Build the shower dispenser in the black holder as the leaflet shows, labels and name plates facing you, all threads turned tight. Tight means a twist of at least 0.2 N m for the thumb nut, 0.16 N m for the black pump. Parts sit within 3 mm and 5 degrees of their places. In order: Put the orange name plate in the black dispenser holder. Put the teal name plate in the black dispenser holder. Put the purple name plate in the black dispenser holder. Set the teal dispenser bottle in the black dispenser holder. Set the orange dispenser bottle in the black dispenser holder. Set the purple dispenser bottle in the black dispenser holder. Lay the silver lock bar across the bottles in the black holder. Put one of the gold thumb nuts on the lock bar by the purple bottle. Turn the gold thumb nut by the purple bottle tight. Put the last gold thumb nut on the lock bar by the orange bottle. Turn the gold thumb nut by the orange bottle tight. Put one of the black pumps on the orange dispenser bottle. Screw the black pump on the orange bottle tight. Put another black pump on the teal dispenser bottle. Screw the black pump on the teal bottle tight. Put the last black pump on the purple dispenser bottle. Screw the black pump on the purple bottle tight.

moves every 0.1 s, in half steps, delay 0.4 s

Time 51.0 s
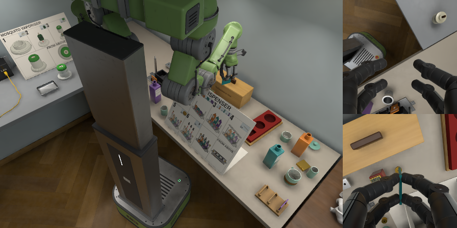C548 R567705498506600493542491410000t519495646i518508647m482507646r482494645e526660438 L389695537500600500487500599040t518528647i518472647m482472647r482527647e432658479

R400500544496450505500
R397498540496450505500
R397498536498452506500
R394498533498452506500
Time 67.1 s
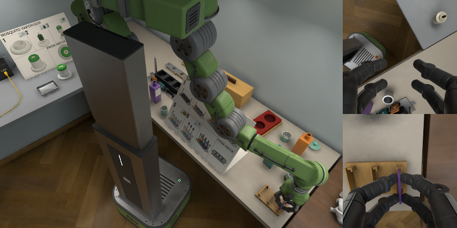C548 R611742344500600500565500424000t518492646i518507646m482508646r482493646e551673392 L389695537500600500487500599040t518528647i518472647m482472647r482527647e432658479

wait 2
R498476499
R498450499500498500500
R498426499500484500500
R497412501500470500500
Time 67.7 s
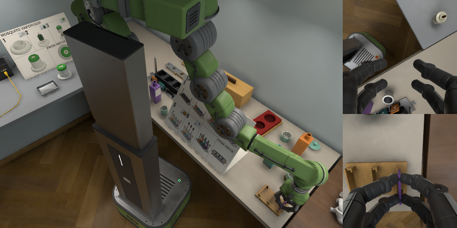C548 R611742345500600500565500424000t518493646i518506646m482507645r482494645e551673392 L389695537500600500487500599040t518528647i518472647m482472647r482527647e432658479

R498398506500458500500
R499390508500450500500
R497388518500444500500
R496398533499440502500
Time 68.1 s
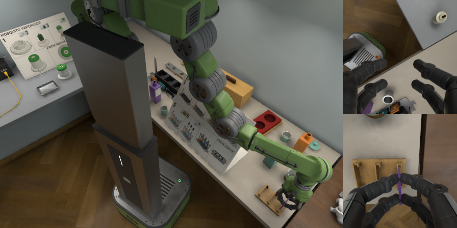C548 R611733344500600500568500427000t518493646i518506646m482507645r482494645e551672392 L389695537500600500487500599040t518528647i518472647m482472647r482527647e432658479

R493426564499440502500
R491458593499442502500
R491482610499446502500
R491494614499448502500
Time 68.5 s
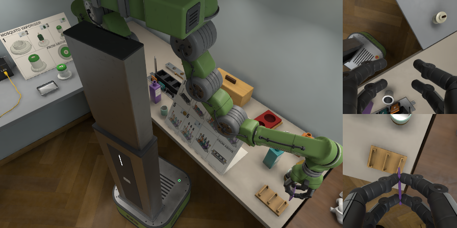C548 R611711346501600499589498455000t518493646i518506646m482507645r482494645e552669392 L389695537500600500487500599040t518528647i518472647m482472647r482527647e432658479

R494500613499450502500
R496500614499450502500
R497500614499450502500
R500502613499450502500
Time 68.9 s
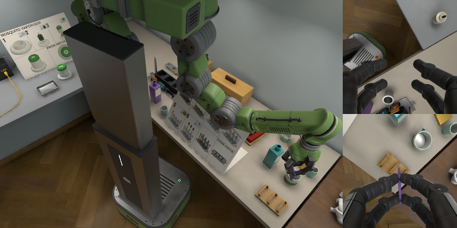C548 R610700363502600497600498496000t518493646i518506646m482507645r482494645e548667402 L389695537500600500487500599040t518528647i518472647m482472647r482527647e432658479

R500502613501450503500
R499500615501450503500i500459467m500462471r500539471
R496500614499450502500
R494500613500450500500
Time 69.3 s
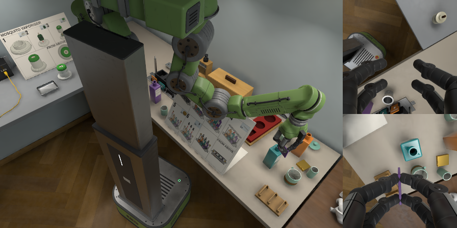C548 R609699388502600496595499532000t518493646i518506646m482507645r482494645e540667412 L389695537500600500487500599040t518528647i518472647m482472647r482527647e432658479

R489500614500450500500
R486500612499450502500
R482500611499450502500
R478498609499450502500
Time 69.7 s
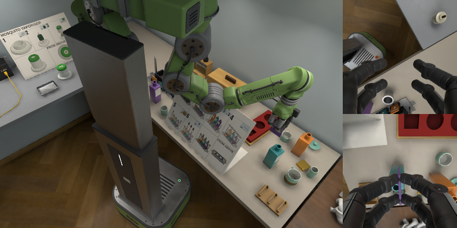C548 R609700412502600496577501564000t518493646i518506646m482507645r482494645e537667419 L389695537500600500487500599040t518528647i518472647m482472647r482527647e432658479

R472498609499450502500
R464500606499450502500
R457500603499450502500
R451498601499450502500
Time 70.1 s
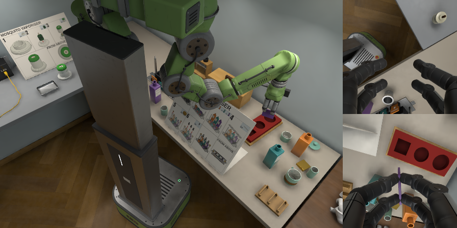C548 R606700436504600495549503587000t518493646i518506646m482507645r482494645e534667425 L389695537500600500487500599040t518528647i518472647m482472647r482527647e432658479

R444498597499450502500
R438500592499450504500
R431500587497450503500
R426500583497450501500
